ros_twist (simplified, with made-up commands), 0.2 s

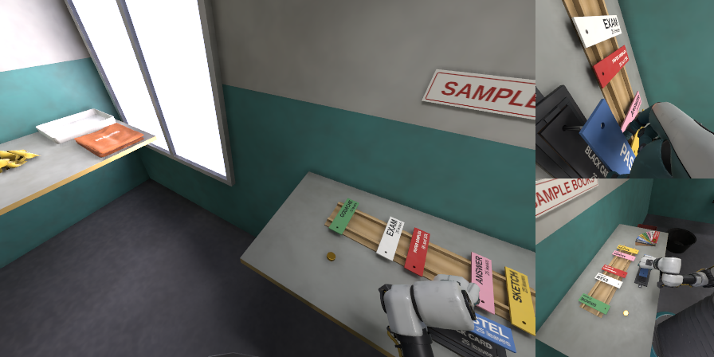R 324 -407 88, -20 -53 -82, 92 -38 2, 29, tips 15 16 124, 15 75 125, 6 45 63, -10 42 56, -22 42 51. Base. Camera 78 8 662, 76 11 -64, 14 -99 0

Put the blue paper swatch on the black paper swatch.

twist: {linear: {x: -0.022, y: -0.009, z: -0.033}, angular: {x: 0.02, y: 0.00, z: -0.10}}
gripper: {position: 0.014}
thumb: {thumb_x: 0.000, thumb_y: 0.000, thumb_z: 0.000}
index: {index_x: 0.000, index_y: 0.000, index_z: 0.000}
middle: {middle_x: 0.000, middle_y: 0.000, middle_z: 0.000}
ring: {ring_x: 0.000, ring_y: 0.000, ring_z: 0.000}
little: {little_x: 0.000, little_y: 0.000, little_z: 0.000}
cmd_vel: {linear: {x: 0.000, y: 0.000}, angular: {z: 0.00}}
